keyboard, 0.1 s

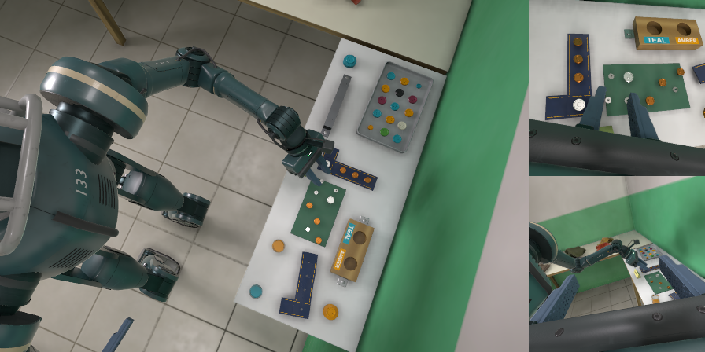R -172 675 -126, 49 8 87, 87 3 -50, 110. L 150 973 228, 51 76 -40, -62 -1 -79, 30. Base. Camera 1847, 0 97 23, 100 0 0

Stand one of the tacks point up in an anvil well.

L> d3 f10 x14
